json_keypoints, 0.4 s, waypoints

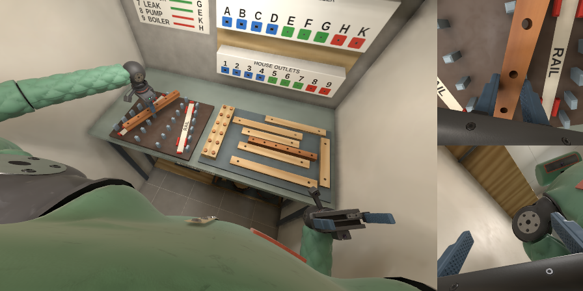R 271 -245 1220, -19 5 98, -39 91 -12, 110. L 613 552 965, 0 -1 -100, 42 91 0, 29. Base. Camera 121 27 1630, 50 16 -85, 31 -95 0
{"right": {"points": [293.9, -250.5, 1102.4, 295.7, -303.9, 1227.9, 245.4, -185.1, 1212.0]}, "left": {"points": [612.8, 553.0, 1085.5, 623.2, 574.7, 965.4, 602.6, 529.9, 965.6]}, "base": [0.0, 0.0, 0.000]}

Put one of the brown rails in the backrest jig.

{"right": {"points": [293.3, -250.4, 1102.5, 295.1, -303.9, 1228.1, 244.8, -185.1, 1212.1]}, "left": {"points": [621.7, 642.5, 1070.2, 624.7, 652.8, 950.3, 619.8, 633.4, 950.2]}}
